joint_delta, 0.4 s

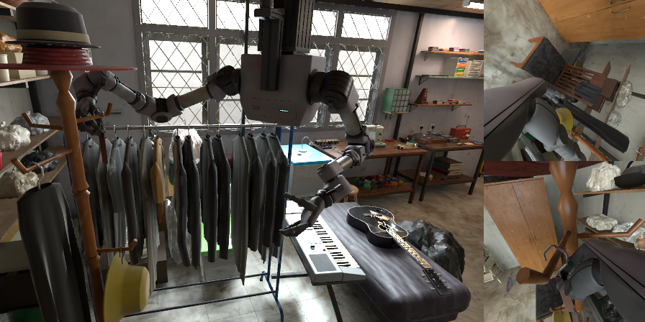R joints 32 57 92 99 -85 14, 528 -412 1471, -15 67 -73, 97 22 0, 0, tips 14 39 124, 21 52 126, 5 53 124, -11 40 61, -27 38 55. L joints -49 14 137 52 -29 100, 297 185 1243, 64 -76 15, -46 -21 86, 96, tips 15 12 123, 26 -105 124, 5 -106 125, -16 -106 122, -40 -102 103. Torso joints 805. Base. Camera 1069 479 1702, -81 -49 -33, -53 85 3

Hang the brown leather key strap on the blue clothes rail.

R549507430508452463500t507538478i498476488m500483490r500501496l500501497 L500499500500499499500i500500500m500500500 B500500500
